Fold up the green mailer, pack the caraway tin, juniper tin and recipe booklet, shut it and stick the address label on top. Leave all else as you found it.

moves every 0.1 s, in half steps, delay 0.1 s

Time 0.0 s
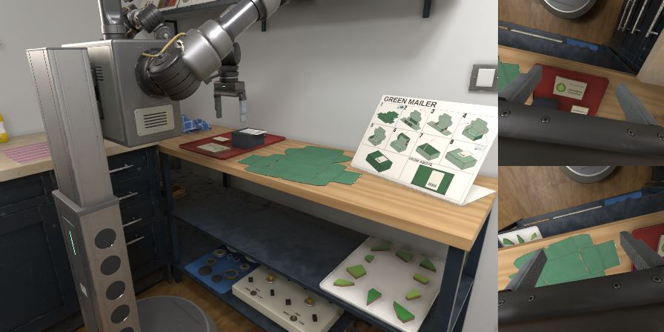C519 R483554533500600500427500569110e523454495 L420536585500600500427500569110e376462628

hold
R500494500 L500496500
R500482500e500482500 L500482500e500482500
R500466500e501466502 L500466500e500464500
R499452498e500452500 L499450498e500452500
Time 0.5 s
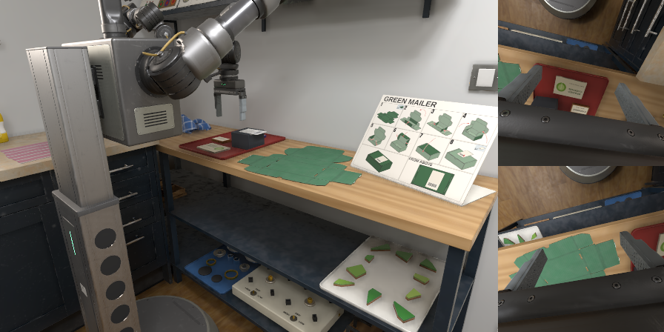C519 R483551533500600500427500569110e523453495 L420534585500600500427500569110e376460628

R499442498e498446494 L499442498e497448497
R500442500e498448494 L500442500e497448497
R500450500e499452498 L500450500e498452499
R500458500e501456502 L500456500e500456500
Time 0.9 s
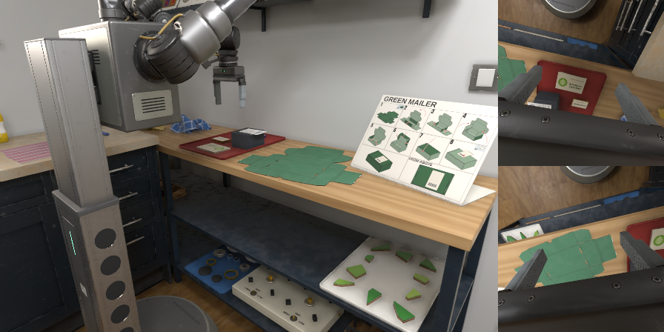C519 R483540533500600500427500569110e523443494 L420523585500600500427500569110e375450628

R500458500e501456502 L500458500e500456500
R500460500e501458504 L500460500e502458501
R500468500e502462508 L500468500e505462505
R499482498e502478508 L500482500
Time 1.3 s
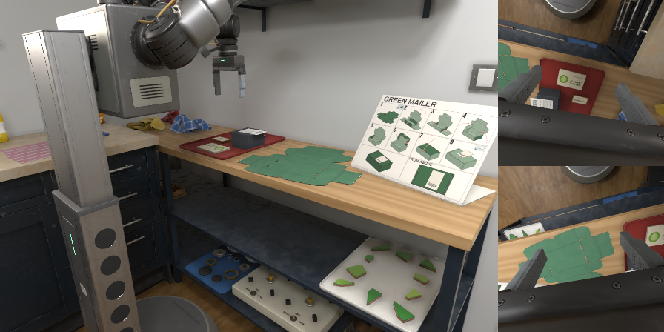C519 R483532533500600500427500569110e523434494 L420515585500600500427500569110e375441628

hold
R500500500
hold
hold
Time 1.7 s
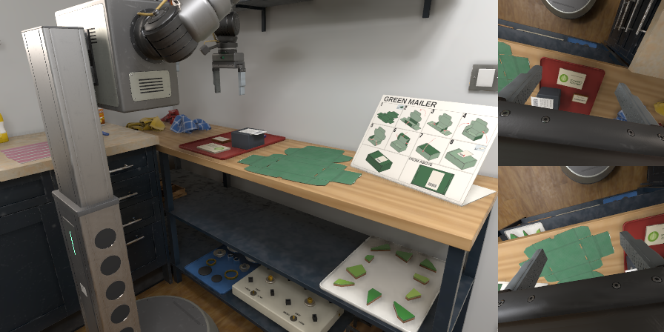C519 R483531533500600500427500569110e524431495 L420513585500600500427500569110e376439629

hold
B500500501
B500500505
L500500500 B500500512
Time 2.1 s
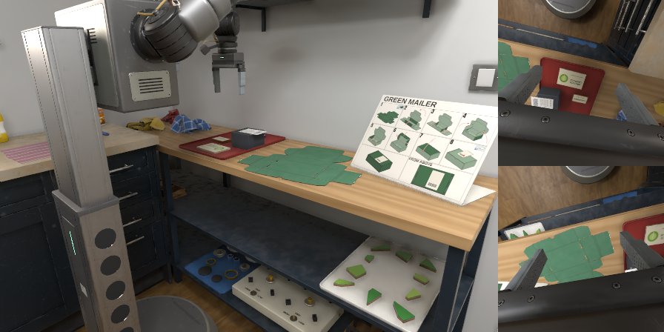C519 R483531533500600500427500569110e523431495 L420513585500600500427500569110e376439628

B500500520
B500500527
L496500501 B500500533
B500500539
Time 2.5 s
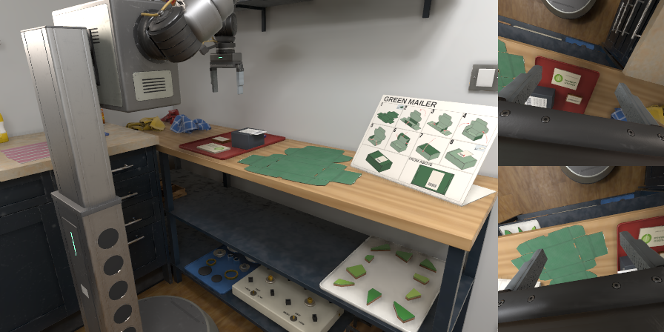C519 R481531538500600500423500564110e523431502 L414513586500600500423500564110e369439627

R498500501 B500500546
B500500551
B500500556
L498500499 B500500562
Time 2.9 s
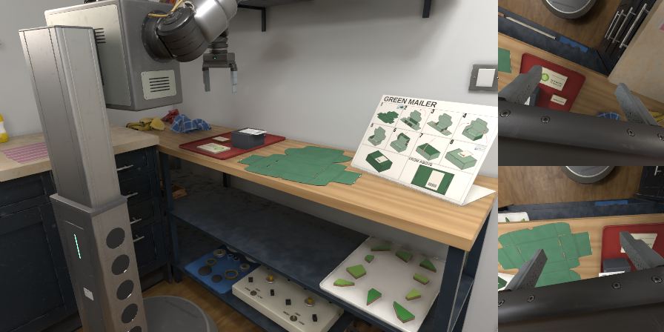C519 R473531549500600500415500553110e521431518 L401513587500600500415500553110e352439623

R498498501 B500500567
B500500571
B500500574
R498500501 B500500577
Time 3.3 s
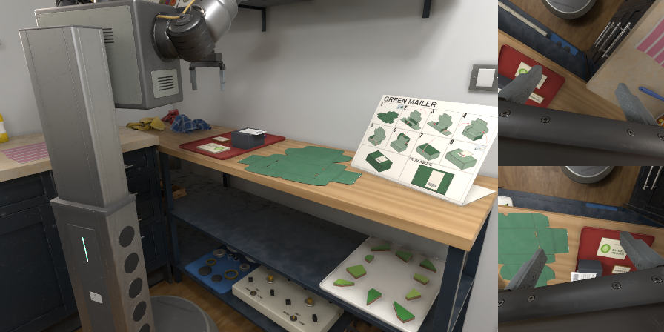C519 R460531564500600500406500535110e513431541 L381513586500600500406500535110e327439612

B500500581
B500500585
L498500499 B500500585
B500500587
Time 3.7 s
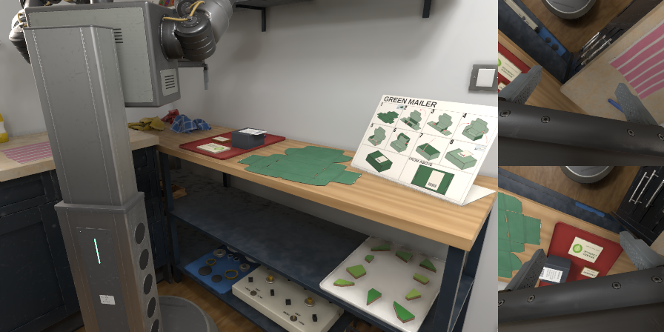C519 R441531577500600500401500512110e498431567 L359513580500600500401500512110e301439592

B500500588
B500500588
B500500589
B500500587
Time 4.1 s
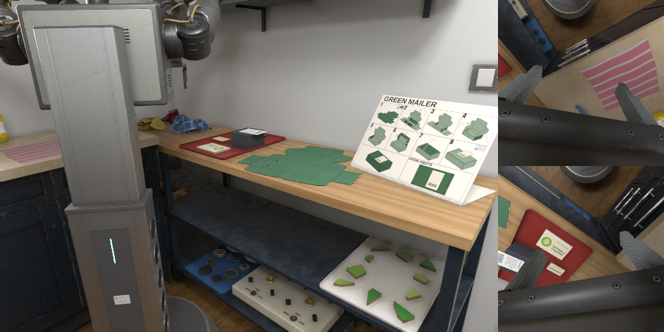C519 R417531585500600500401500486110e475431590 L337513567500600500401500486110e278439565

B500500584
B500500583
B500500582
L500498500 B500500578
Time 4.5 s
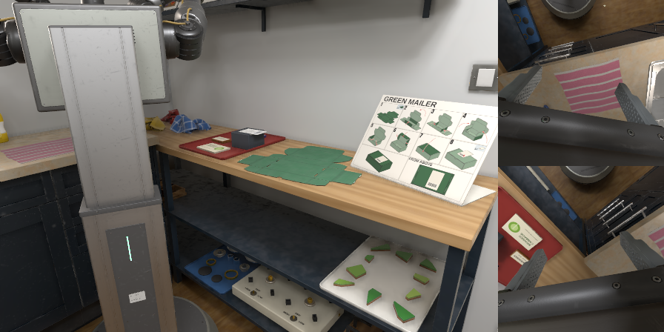C519 R396531587500600500406500465110e448431607 L322513553500600500406500465110e263439533

B500500574
B500500569
L502500499 B500500565
B500500561
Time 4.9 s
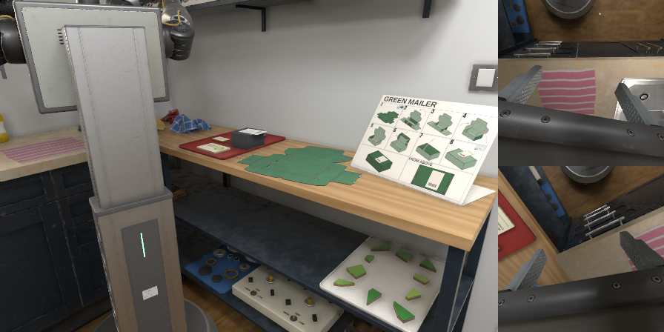C519 R373531584500600500418500443110e421431615 L309513533500600500418500443110e257439503

B500500555
R502500501 B500500550
B500500544
B500500537
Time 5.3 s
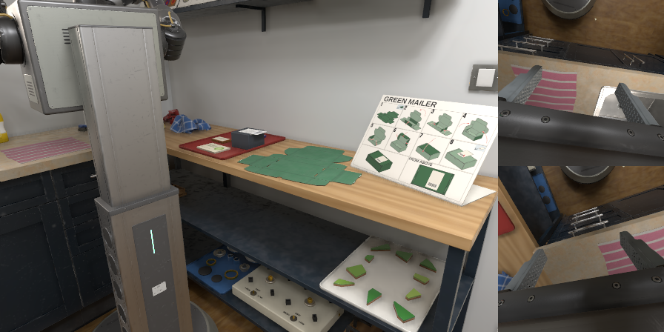C519 R359531580500600500428500431110e401431618 L304513519500600500428500431110e257439480

B500500530
B500500524
R502500501 L501500504 B500500517
B500500510
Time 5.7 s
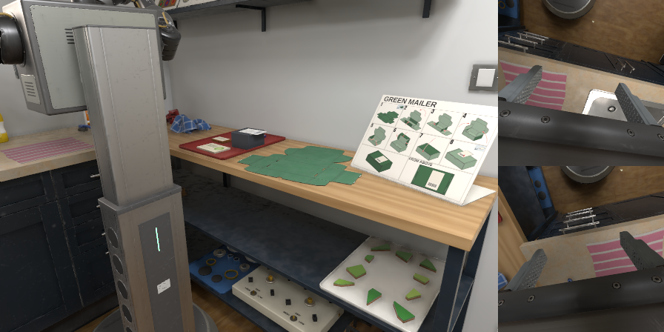C519 R351531576500600500434500425110e389431618 L302513511500600500434500425110e259439467

B499500504
B493500500
B483500499
R505498496 B472500499
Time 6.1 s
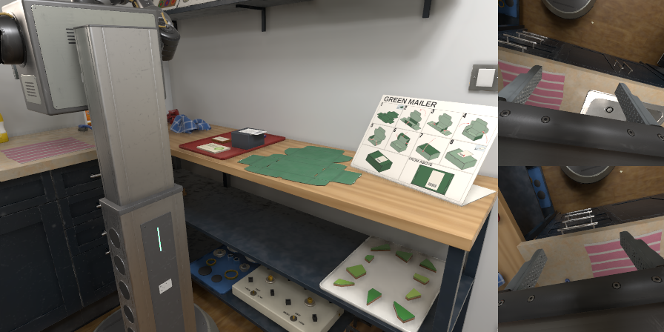C519 R351531575500600500434500424110e387431617 L302514510500600500434500425110e260439464

B462500499
B453500499
B445500499
B439500500
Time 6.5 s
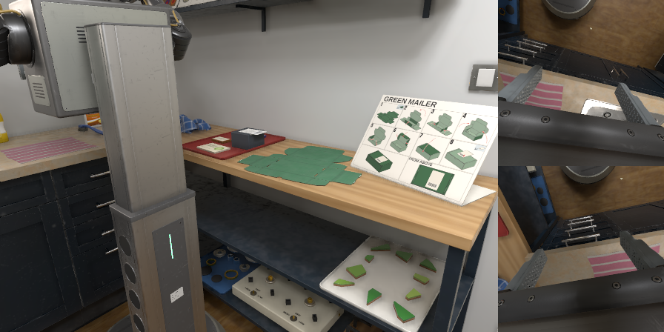C519 R365531564500600500434500425110e399431607 L316513498500600500434500425110e272439455

B434500500
B432500499
B429500499
B430500499
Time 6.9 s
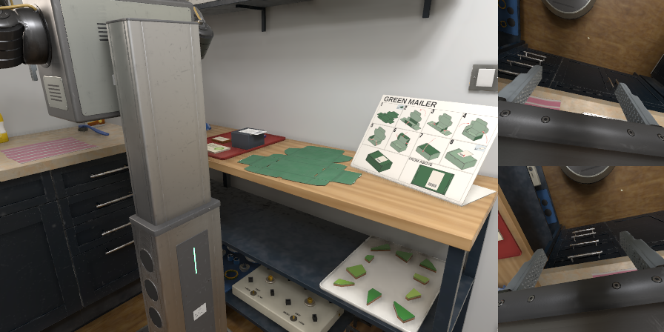C519 R386531546500600500434500425110e419431589 L337513480500600500434500425110e292439437

B434500499
B438500499
B444500499
B451500500
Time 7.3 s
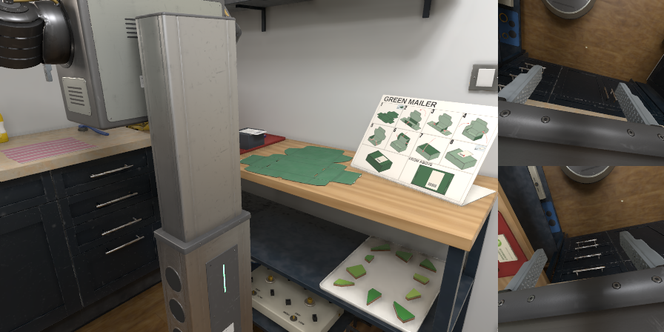C519 R408531527500600500434500425110e441431571 L358513462500600500434500425110e313439419

B460500500
B469500500
B480500500
B491500499
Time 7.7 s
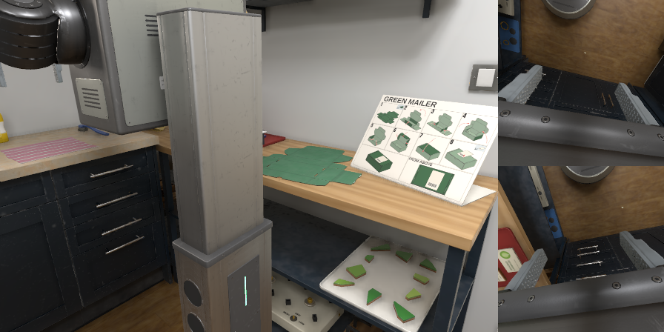C519 R420531516500600500434500425110e454431559 L370513451500600500434500425110e326439407

B498500497
B501500491
L499500502 B501500483
L504498499 B500500475
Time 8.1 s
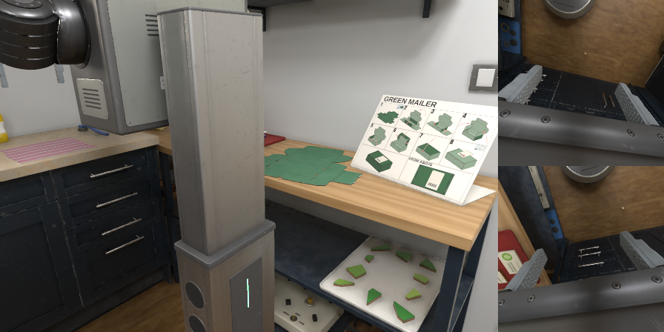C519 R421531517500600500433500426110e457431558 L370514453500600500433500426110e328439407

B500500468
R506498500 L504498501 B500500461
B500500454
B500500448
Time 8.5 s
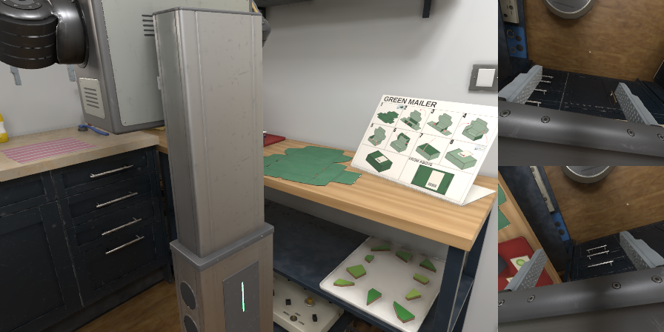C519 R430531521500600500426500433110e469431558 L373513462500600500426500433110e326439419

B500500442
B500500437
B500500432
B500500428
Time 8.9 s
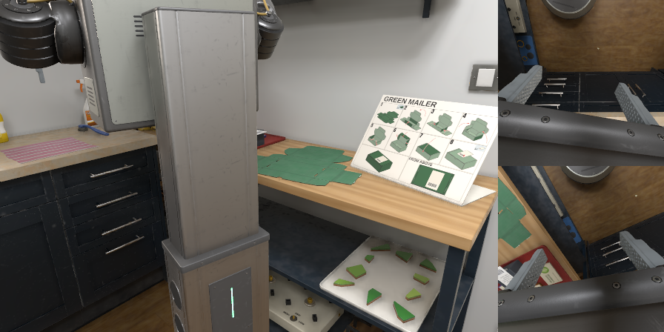C519 R446531526500600500415500447110e490431556 L380513477500600500415500447110e326439443

R502500499 L502500501 B500500423
B500500420
B500500418
B500500415
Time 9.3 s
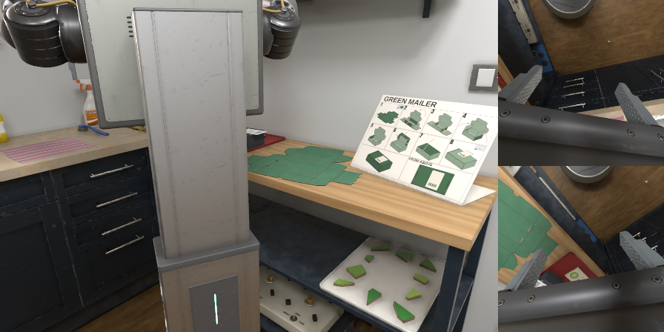C519 R468531528500600500405500467110e517431547 L393513496500600500405500467110e332439473

B500500414
B500500412
B500500413
B500500412
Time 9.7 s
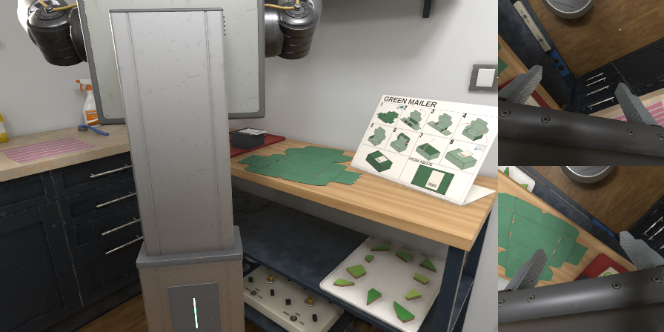C519 R492531523500600500400500492110e544431531 L411513511500600500400500492110e347439505

B500500414
B500500416
B500500419
B500500422
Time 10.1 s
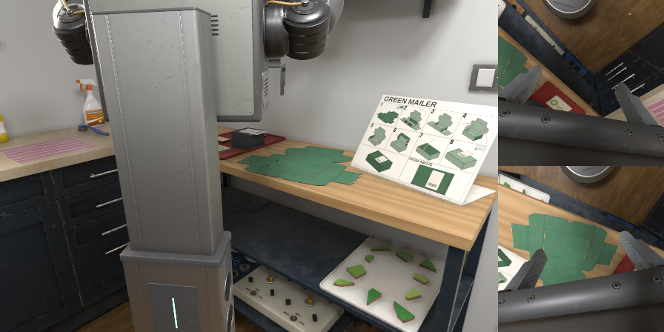C519 R514531514500600500401500517110e566431508 L433513522500600500401500517110e369439532

B500500425
B500500431
B500500436
B500500440
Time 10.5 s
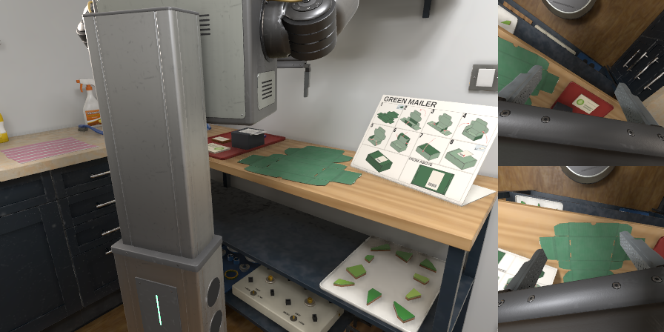C519 R531531501500600500407500537110e581431484 L453513527500600500407500537110e393439550

L498500499 B500500446
B500500453
R498500501 B500500460
B500500466
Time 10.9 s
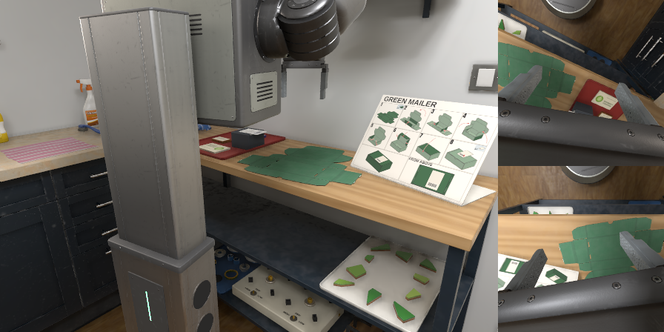C519 R541531491500600500414500551110e588431465 L468513527500600500414500551110e413439560

L496500501 B500500473
B500500481
B500500489
hold
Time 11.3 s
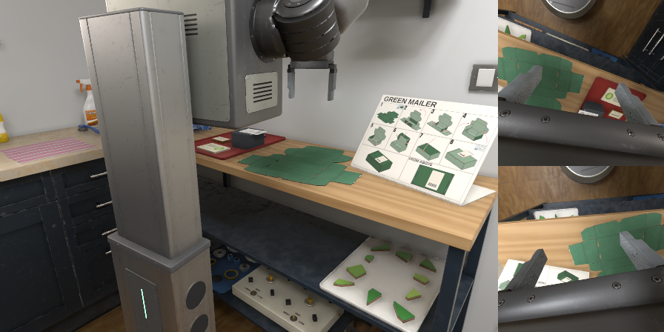C519 R545531485500600500418500557110e590431455 L474513527500600500418500557110e424439564

R499500502
L498500501
hold
hold
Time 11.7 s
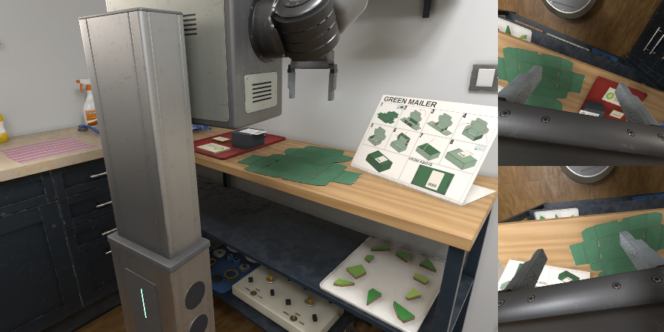C519 R545531485500600500418500557110e590431454 L474513527500600500418500557110e425439564

hold
R500508508501520502500 L509510510500486500497e502498499
R501516518501544504496 L516522520501468498492e503496497
R502526530502572506500 L528538534501450496500e504490493
R505532540502590506493 L535546544501438496487e509484489
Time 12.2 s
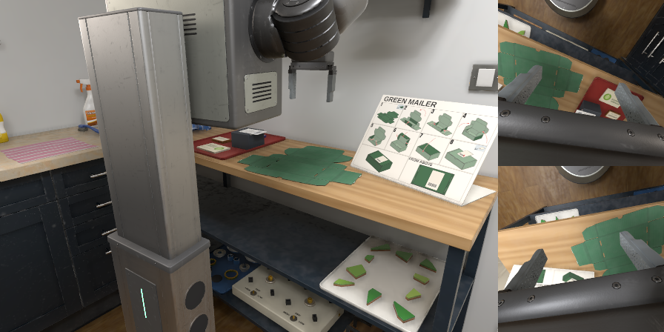C519 R545532487499600500426499568110e590433455 L476515529500600500413500549110e425438564

R504536543502598508500 L539550549503430495500e516484489
R504536543500600508497 L539550549502428493496e523504500
R505536540498598509500 L538548547502430493500e523526514
R504534543498598509497 L538548547500430494495e524538520
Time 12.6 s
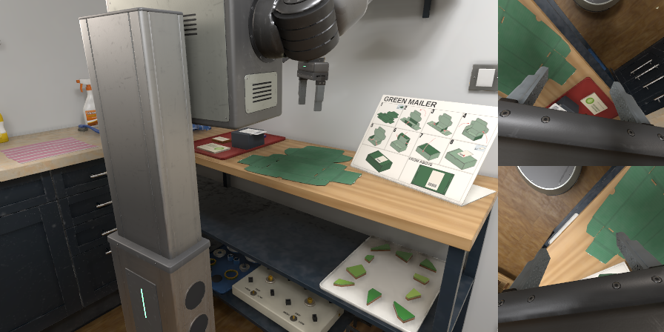C519 R546539495495600503482496598100e592440460 L483525538503600502400503506093e428437563

R502536543499600511500 L539552549500430492500e526542520
R504536543497600511500 L541552549500428492495
R504536543495598512500 L540550547500430492500
R504536543495598512495 L540550545500430492495
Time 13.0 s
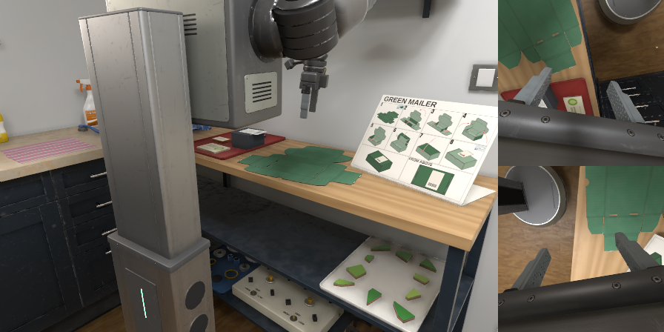C519 R546546503491599506548500588097e594448464 L491535547506600504409507459083e433445567

R503534541493598512500 L538550547497430490500
R503534541494598514497e510544512 L538552547497430490495
R504536543492598515500e508544512 L539550549497430490500
R504536543492598515497e508546512 L540550547497430490495
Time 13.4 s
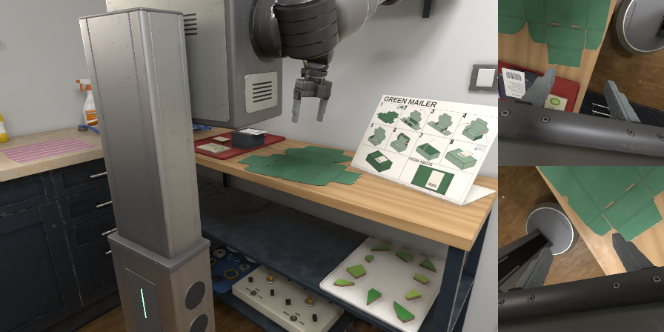C519 R547553511487599508592509538089e596457467 L498545557509599505439510421073e438454570

R503536541490598515500e508550512 L540550547497430490500
R503534541488598518500e507552510 L538550545495430491495
R504534543487598518500e505554511 L538550545495432489500
R504534543487596518495e501552512 L538550547495432489495
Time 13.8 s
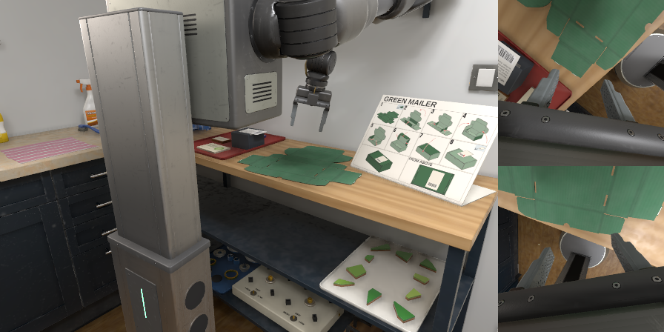C519 R548560520482598511594520471086e597467470 L506555566511599508483509402063e443464572

R504536543485596519500e498550513 L538550547495430489500
R503536541485596519497 L538550547495430489495
R503534541483596519500 L540550545494432487500
R503534541483596519497 L540550547492432488496
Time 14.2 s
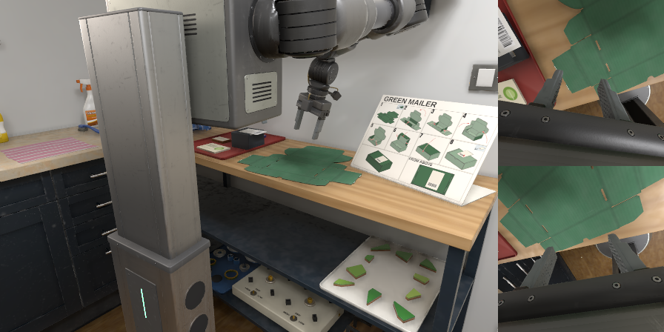C519 R549568528478597514553524418078e597477472 L514565576514599510531505405053e448474573

R504536543481596522500 L538552547492432488500
R504538543481594522500 L535558544492436488497
R503546541479594523500 L531568535495446489500
R503558539479588523500 L524578526495460491500
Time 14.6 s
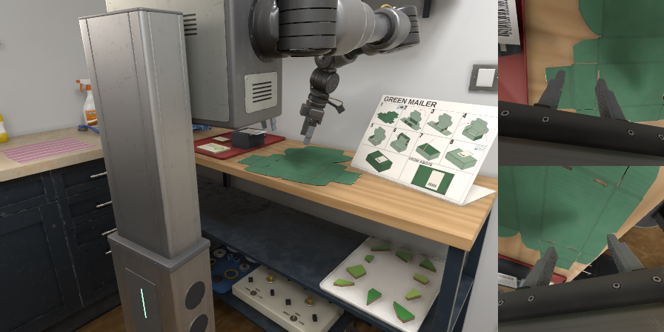C519 R549575537474595517488514402075e596489474 L521576585517598511570496429046e453485572

R501576527486562516500e480564512 L513578515498478494500
R502588514492534509497 L504572507499490498500
R501580504 L502556501
R500560500 L502542499
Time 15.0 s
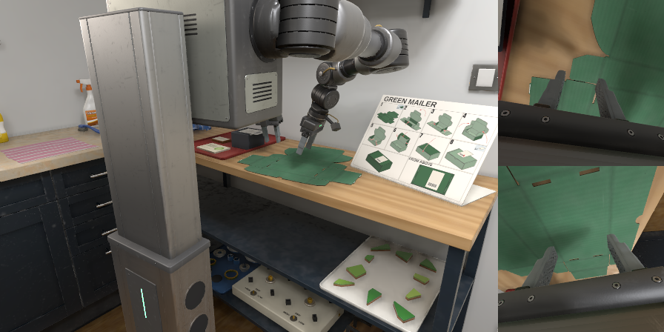C519 R550589543471594519445500416075e592502476 L524591589518598512583492444046e457497570

R500532500502500499500 L501522498
hold
hold
hold
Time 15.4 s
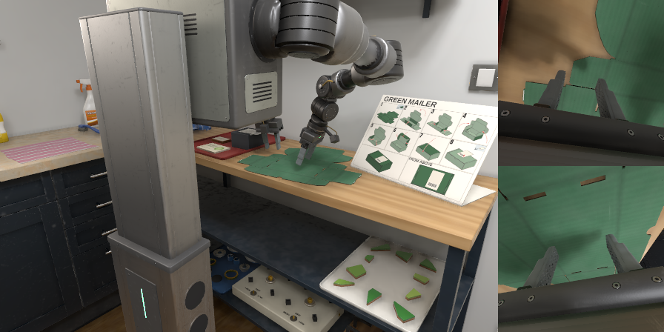C519 R550597543471594519444500417072e590507477 L525597589518598512583492444046e458501569

hold
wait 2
R498510501 L500506500
R498520501 L501512502
R497532503500502500500 L501518502
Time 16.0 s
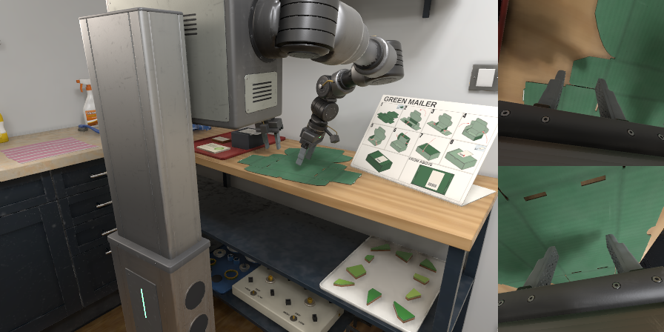C519 R550597543472594519444500417072e590508477 L525597589518597513583492444046e458501569

R499536504 L501518504499502498500
R497532503 L501516502
R499522502 L499512502
R498512501 L500506500
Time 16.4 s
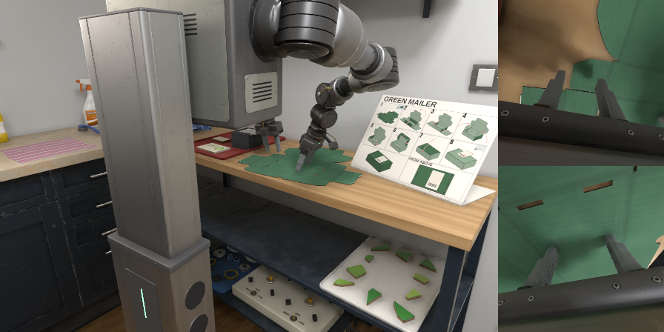C519 R550604543472594519443500418072e588512477 L525601589519597512582491444046e459504568

hold
hold
hold
hold
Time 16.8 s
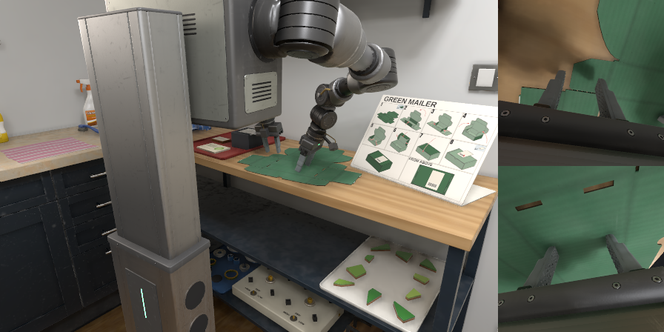C519 R550604543472594520443500418072e587512477 L525601589519597512582491444046e459504568

hold
hold
L501502504
hold
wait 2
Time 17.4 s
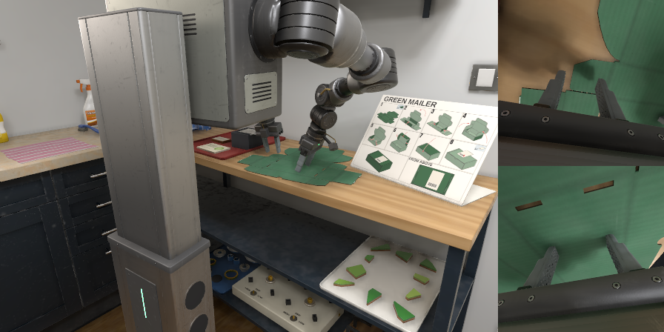C519 R550604543472594520443500418072e587512477 L525601589519597512582491444046e459505568

R500514500 L502514501
R500518500 L506526498
L516526491
L525512487
L522502490
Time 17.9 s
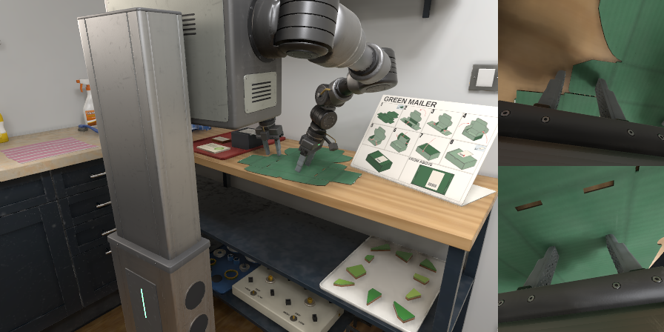C519 R550604543472594520443500418072e587512478 L526605588519597512582491444046e461507566

L513502494
L512496497
R499518498 L513488494
L513478494
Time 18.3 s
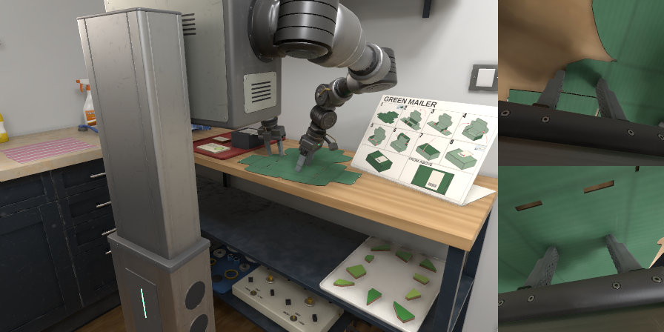C519 R550604543472594519443500418072e587512478 L527605588518597513582492444048e463507565

L514474492498502499500e507476504
L520470488
L525466485
L534466480
